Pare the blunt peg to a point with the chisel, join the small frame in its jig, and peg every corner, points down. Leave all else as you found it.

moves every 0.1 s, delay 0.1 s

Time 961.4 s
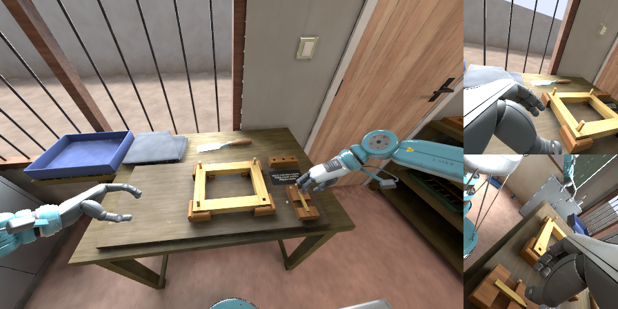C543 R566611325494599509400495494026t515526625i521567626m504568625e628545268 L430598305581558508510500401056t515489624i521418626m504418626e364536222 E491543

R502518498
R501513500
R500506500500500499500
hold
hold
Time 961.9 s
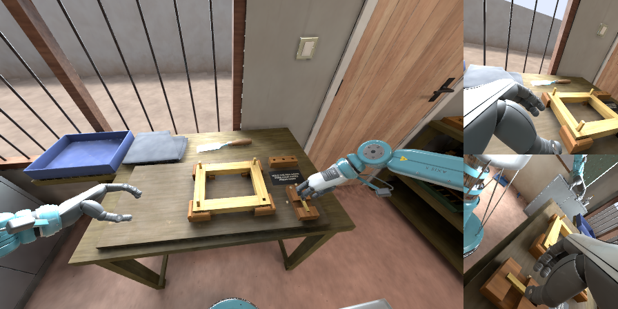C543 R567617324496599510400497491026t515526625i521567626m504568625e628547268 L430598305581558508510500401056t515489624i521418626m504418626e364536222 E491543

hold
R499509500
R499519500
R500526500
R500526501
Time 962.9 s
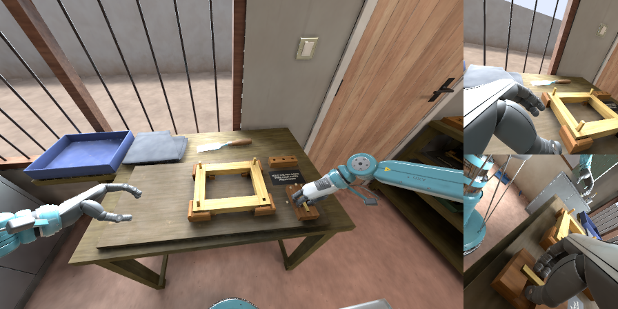C543 R567630324496599510400497491026t515526625i521567626m504567625e626551271 L430598305581558508510500401056t515489624i521418626m504418626e364536222 E491543

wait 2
Rt500505500i500494500m500496500
hold
Rt500505500i500494500m500495500
Rt500505500i500494500m500495500
Rt500505500i500494500m500495500
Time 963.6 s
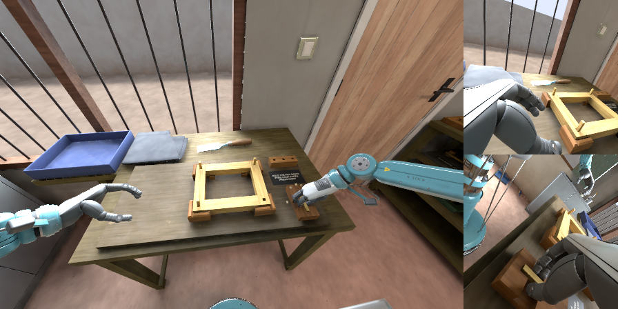C543 R567630324496599510400497491016t515531625i521561626m504563625e626551271 L430598305581558508510500401056t515489624i521418626m504418626e364536222 E491543

Rt500505500i500493500m500495500
Rt500501500i500493500m500494500
Ri500496500m500494500
Ri500498499m500494500
Rm500493499
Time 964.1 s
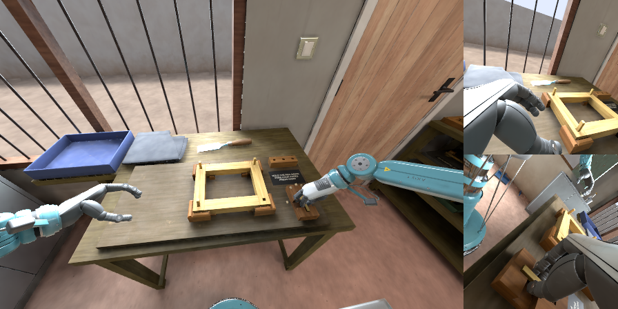C543 R567630324496599510400497491008t515533625i521555627m504556626e626551271 L430598305581558508510500401056t515489624i521418626m504418626e364536222 E491543

Rt501510497i499491497m500498498
Rt501518495i499487496m500497497
Rt502523492i499483494m500494496
hold
Rt502518494i497485494
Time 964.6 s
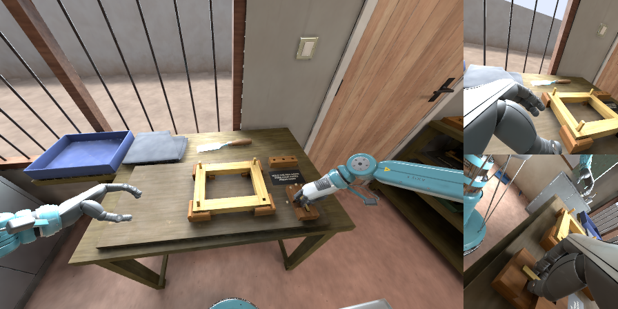C543 R567630324496599510400497491004t515535625i523554627m504555625e626551271 L430598305581558508510500401056t515489624i521418626m504418626e364536222 E491543

Rt501521492i496485493
Rt502522492i496484493
hold
Rt502516495i500487495m501495498
Ri503486495
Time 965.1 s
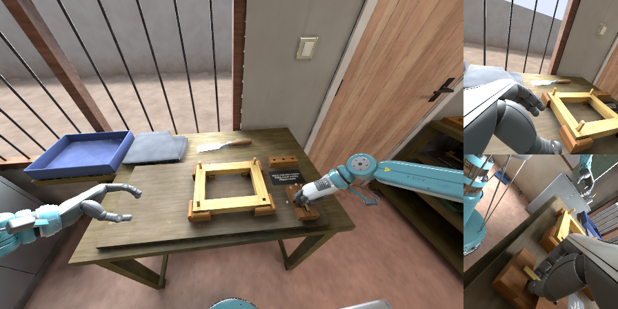C543 R567630324496599510400497491004t514535625i517554626m503555625e626551271 L430598305581558508510500401056t515489624i521418626m504418626e364536222 E491543

Ri502487495m501496498
hold
R500499500i499487495
R500495500
R500490500500500501500
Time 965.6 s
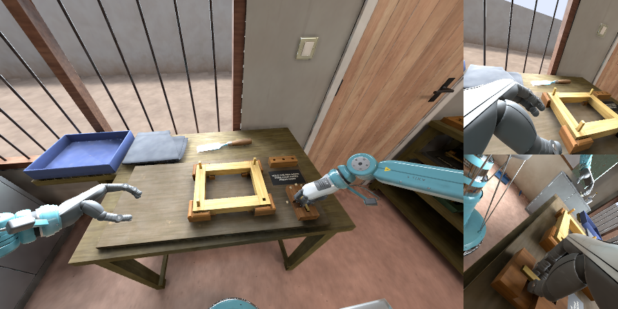C543 R567629324496599510400497491005t515535625i521554626m504555625e626551271 L430598305581558508510500401056t515489624i521418626m504418626e364536222 E491543

R500486500499501501500
R499483501497503503500
R498482501494505505500
R497484501491507507500
R496487502490510509500
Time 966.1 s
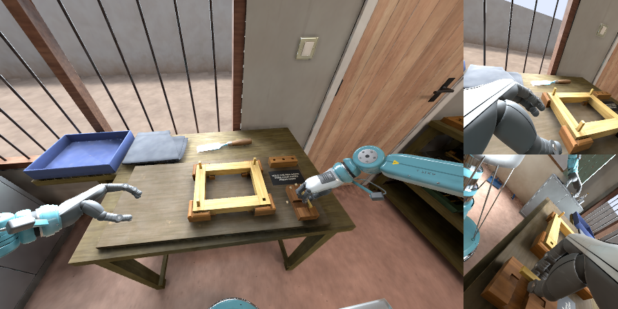C543 R566621324491599505400491497005t515534625i522553626m504556626e627549269 L430598305581558508510500401056t515489624i521418626m504418626e364536222 E491543

R495489503488511510500
R495490502487511510500
R494490502487511510500
R495490502488512510500
R495490502488512511500
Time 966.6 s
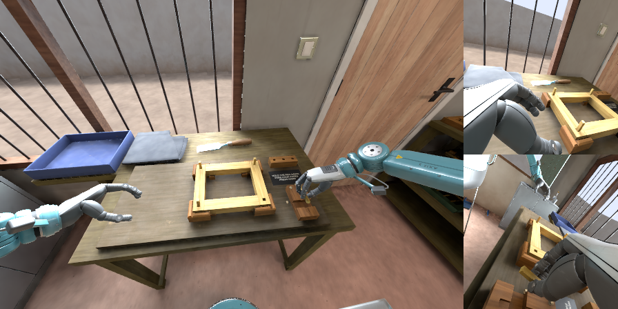C543 R562615324473595487405475520005t514534625i522553626m504556626e627549270 L430598305581558508510500401056t515489624i521418626m504418626e364536222 E491543

R496490501488512511500
R495491501487511511500
R495491502487512510500t503516495
R495491501488512510500
R495490501488511510500
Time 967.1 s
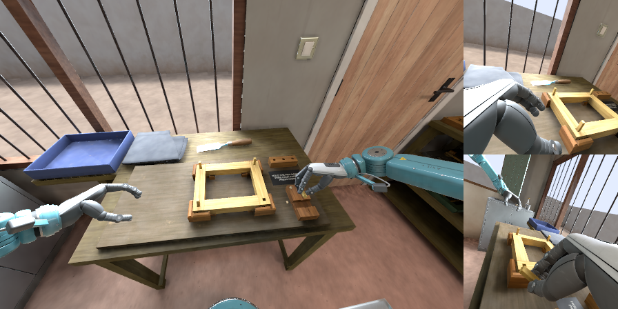C543 R559610325451583474418466546005t515534625i522553626m504556626e627550269 L430598305581558508510500401056t515489624i521418626m504418626e364536222 E491543

R495491501488511511500
R494493501488512511500
R492495501487512511500
R489498501487511510500
R486501501488511510500
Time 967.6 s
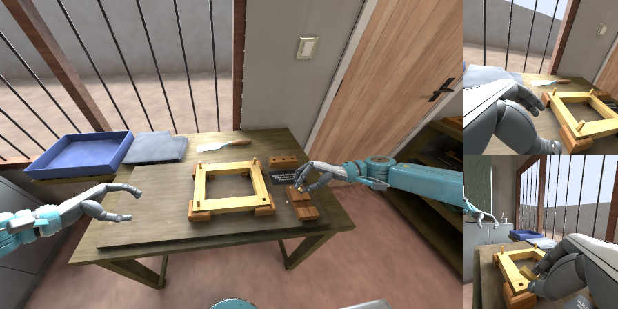C543 R555605325431565470437465569005t515534625i522553626m504556626e628551267 L430598305581558508510500401056t515489624i521418626m504418626e364536222 E491543

R484503500488512511500
R483504500487512511500
R482504500487512510500
R481504500488511510500t504517495
R482505500488511510500
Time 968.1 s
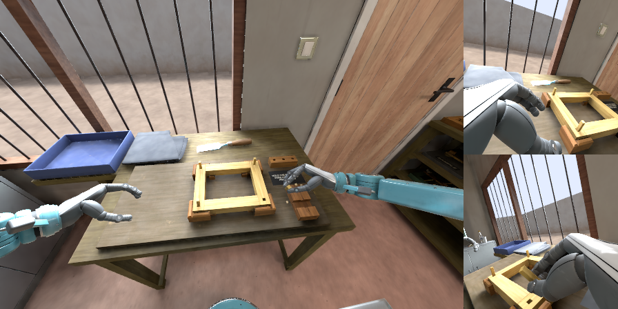C543 R545606326414544474460474588005t515534625i522553626m504556626e627555267 L430598305581558508510500401056t515489624i521418626m504418626e364536222 E491543

R482505501488512511500
R482505500488512511500e497510501
R482504500488512510500
R482504501488511510500
R484506500489510509500
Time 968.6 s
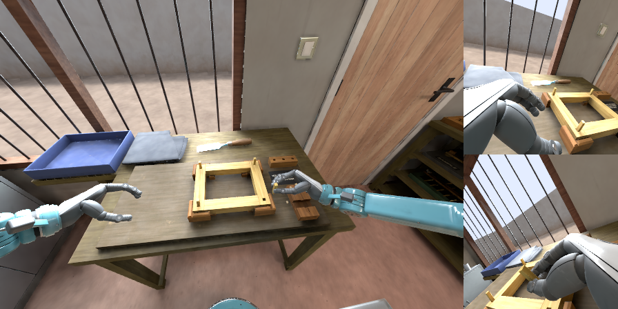C543 R536607326404522486483489598005t515534625i522554626m504555626e626560267 L430598305581558508510500401056t515489624i521418626m504418626e364536222 E491543

R487508500491508507500
R491508499494506505500
R495507500496504503500
R498505500
hold
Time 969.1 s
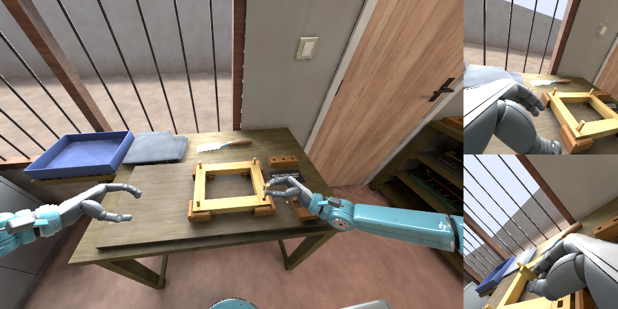C543 R530611326401511495495500600005t515534625i522554626m504555626e623567267 L430598305581558508510500401056t515489624i521418626m504418626e364536222 E491543

hold
R500500500
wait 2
R500502501498500500500
R500504502496500500500
R500505502496500500500
R500506501
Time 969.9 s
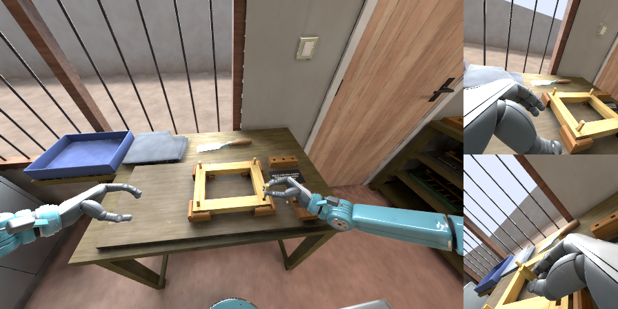C543 R530612327401511494495504600005t515534625i522554626m504555626e623568267 L430598305581558508510500401056t515489624i521418626m504418626e364536222 E491543

R500508500
R500510499
R501511499
R501512499t502519493i498486494
R501512500t502520492i498484494m500495498
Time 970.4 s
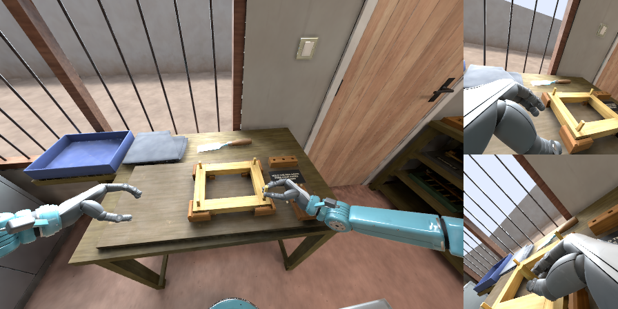C543 R530616327401510494495504600005t517535625i522554626m504555625e622570268 L430598305581558508510500401056t515489624i521418626m504418626e364536222 E491543

R501511500t502522491i497483493m500494497
hold
R501505499
Rt502521492
hold
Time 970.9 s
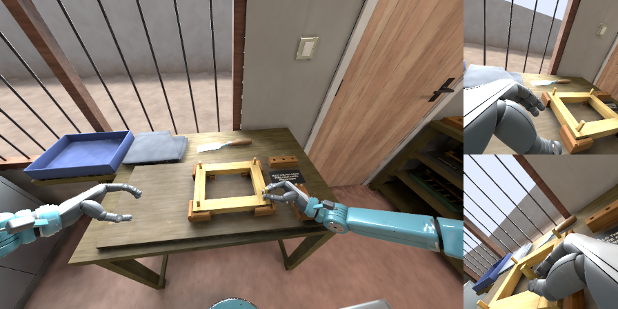C543 R530618327401510494495504600004t516536624i516554626m504555625e621571268 L430598305581558508510500401056t515489624i521418626m504418626e364536222 E491543

hold
R500502499t501511497i503490497m500497499
R500501499t501500500i500499500m500499500
R501500499t500499500i499501500m500501500
R500498499t500499500i498501500m500502500
R500492500501499497500t500498499i499502499m500502499
R500486501502499493500t500498500i498506501m500503500
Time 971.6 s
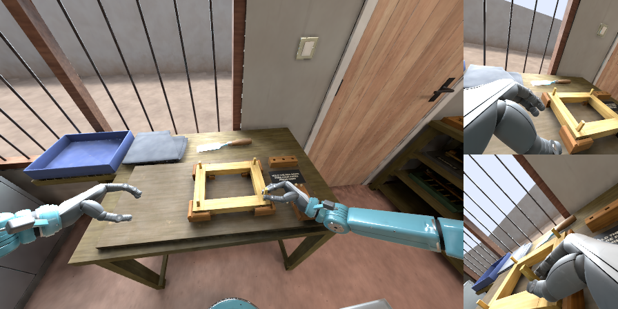C543 R530618327401511494495505600008t515533625i516555627m504557626e621571268 L430598305581558508510500401056t515489624i521418626m504418626e364536222 E491543

R500482501503498492500t500493500i500512500m500508500
R500482501502498492500t500490500i502512500m500509500
R499482501502499492500t500493499i503508498
R499481501502499492500t500499500i503505499
R500482501502498492500t500502500i503502499
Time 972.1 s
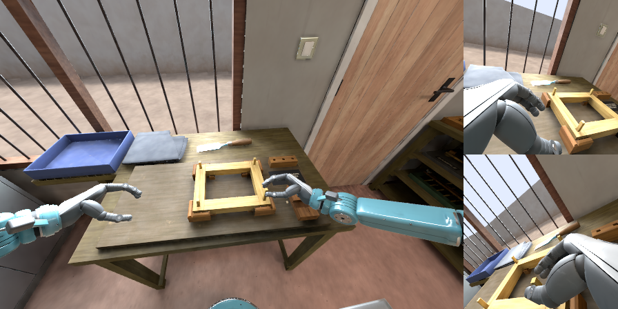C543 R530610327403524492493502600027t515524624i518566626m504566625e625564266 L430598305581558508510500401056t515489624i521418626m504418626e364536222 E491543

R500483500502498492500
R499490493i502500500
R499497486
R499501489500500500500
R499500496
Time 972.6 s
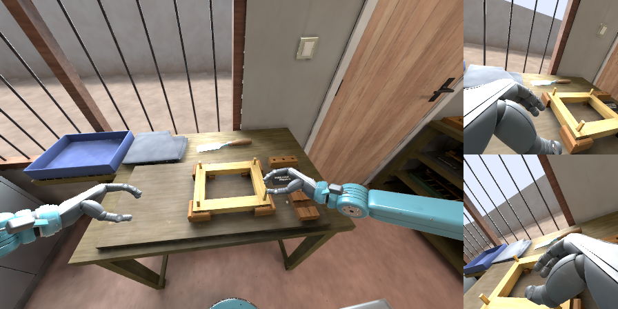C543 R530604325406534491491500600026t515526624i521568626m504567625e627559264 L430598305581558508510500401056t515489624i521418626m504418626e364536222 E491543

hold
R500500500
hold
R500501498
R500503494
R500504493
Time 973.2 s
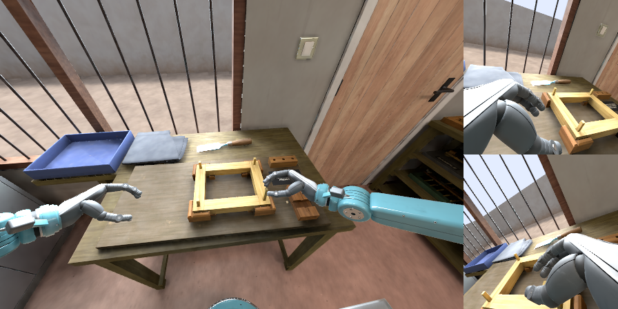C543 R530604324406534491491500600026t515526624i521568626m504567625e628560263 L430598305581558508510500401056t515489624i521418626m504418626e364536222 E491543

R500504496
R500505499
R500507499
R501509499
R501511499
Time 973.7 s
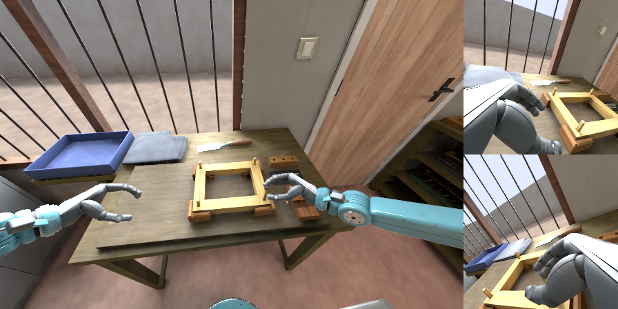C543 R530606322406534491491499600026t515526624i521568626m504567625e628561262 L430598305581558508510500401056t515489624i521418626m504418626e364536222 E491543

R501512500
R501512499m500501501
R501511499
R501511499
R501509500m499501500
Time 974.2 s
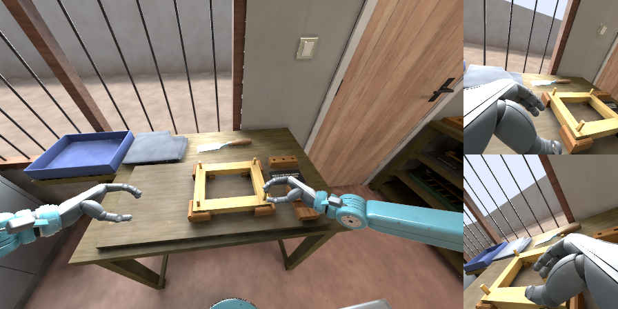C543 R530610322406533491491499600026t515526624i521568626m505567625e627562262 L430598305581558508510500401056t515489624i521418626m504418626e364536222 E491543

hold
Rm498502500
hold
hold
hold
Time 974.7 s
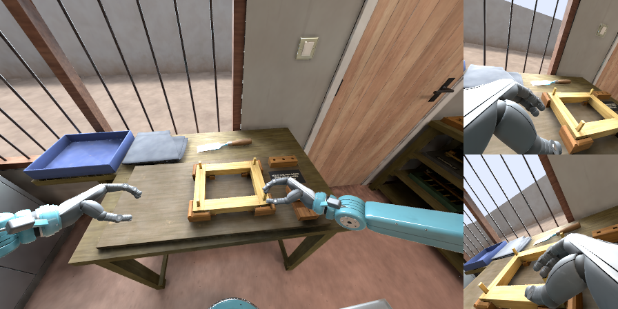C543 R530611322406534492491499600027t515526624i521568626m504568625e627563263 L430598305581558508510500401056t515489624i521418626m504418626e364536222 E491543

R500507499m499500501
R500510499
R501511499
R501511500
R501512499
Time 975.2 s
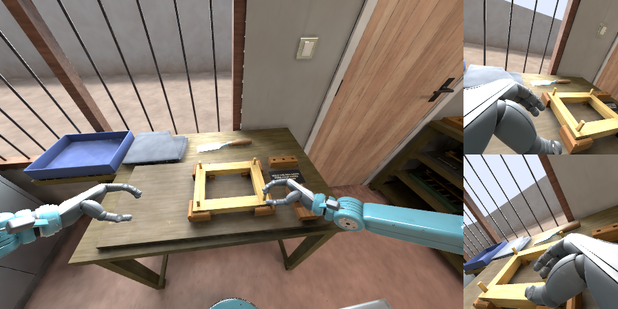C543 R530613322406533492491498600026t515526624i521568626m505567625e626564263 L430598305581558508510500401056t515489624i521418626m504418626e364536222 E491543

R502514499m498501501
Rm497502501
R502513499m497502501
hold
hold
R502507499t500495500i500505500m496509501
